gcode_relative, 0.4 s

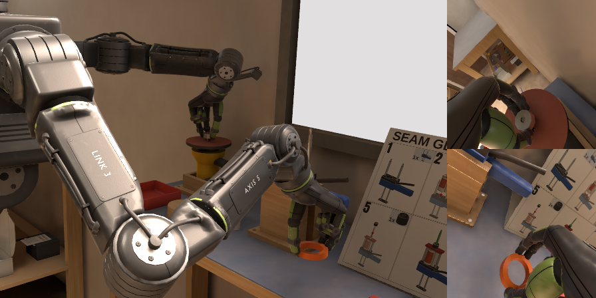R 456 -386 82, 0 -1 -100, 99 -11 0, 50, tips 15 12 124, 24 76 125, 6 78 126, -10 43 56, -22 42 51. L 598 152 169, 1 1 -100, -3 -100 -1, 24, tips 13 -26 124, 24 -66 125, 6 -65 125, -10 -41 57, -22 -42 51. Base. Camera -193 -981 465, 58 78 -24, 81 -59 4

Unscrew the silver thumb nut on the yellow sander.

T1 G91 G1 X0.2 Y0.1 Z-0.1 A0.0 B0.0 C0.0 S35.1
T2 G91 G1 X0.6 Y0.2 Z-0.5 A0.3 B0.2 C-15.5 S40.0
T2 M100 (thumb) 1.3 9.5 0.1
T2 M100 (index) 0.1 -10.1 0.3
T2 M100 (middle) 1.1 -10.9 0.4
T2 M100 (ring) 0.5 0.5 2.2
T2 M100 (little) -0.3 -0.1 2.9
